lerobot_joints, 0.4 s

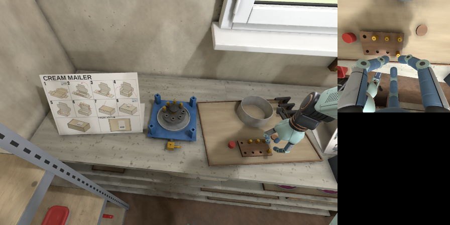R joints 11 31 106 3 37 82, 468 -87 919, 0 2 -100, -9 -100 -2, 24, tips 0 -20 146, 17 10 146, -18 10 147. Torso joints 302. Base. Camera 40 234 1545, 56 20 -81, 33 -94 0
{"j1.pos": 10.8, "j2.pos": 31.2, "j3.pos": 106.4, "j4.pos": 3.5, "j5.pos": 36.7, "j6.pos": 81.7, "grip.pos": 17, "thumb_x.pos": 0.0, "thumb_y.pos": -20.3, "thumb_z.pos": 146.4, "index_x.pos": 17.3, "index_y.pos": 9.8, "index_z.pos": 146.3, "middle_x.pos": -17.9, "middle_y.pos": 10.2, "middle_z.pos": 146.6, "t1.pos": 301.9, "forward.pos": 0.0, "left.pos": 0.0, "turn_left.pos": 0.0}

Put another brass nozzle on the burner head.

{"j1.pos": 12.4, "j2.pos": 35.1, "j3.pos": 106.2, "j4.pos": 3.2, "j5.pos": 32.8, "j6.pos": 80.1, "grip.pos": 17, "thumb_x.pos": 0.0, "thumb_y.pos": -19.8, "thumb_z.pos": 146.3, "index_x.pos": 17.3, "index_y.pos": 9.8, "index_z.pos": 146.1, "middle_x.pos": -17.0, "middle_y.pos": 9.7, "middle_z.pos": 145.9, "t1.pos": 301.9, "forward.pos": 0.1, "left.pos": -0.2, "turn_left.pos": 0.0}
